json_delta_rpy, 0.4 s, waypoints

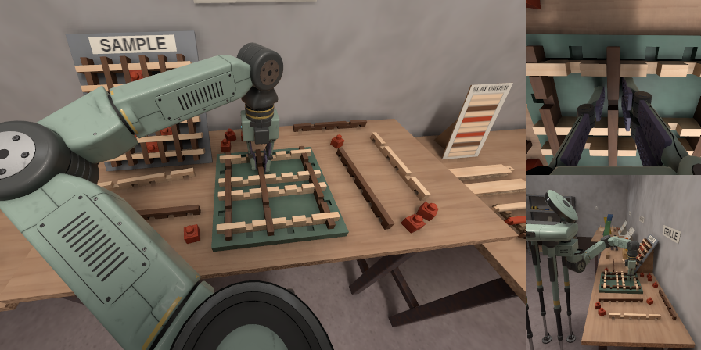R 635 -51 37, 0 1 -100, 0 -100 -1, 23. Base. Head -7 47. Camera 235 -10 416, 68 -8 -73, -12 -99 0

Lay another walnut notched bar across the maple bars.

{"arm": {"position": {"x": 0.0, "y": 0.0, "z": 6.0}, "rotation": {"roll": -0.2, "pitch": -0.1, "yaw": -0.7}, "grip": 0.23}, "base": {"forward": 0.4, "left": -0.5, "turn_left": 0.0}, "head": {"pan": -1.0, "tilt": 0.0}}
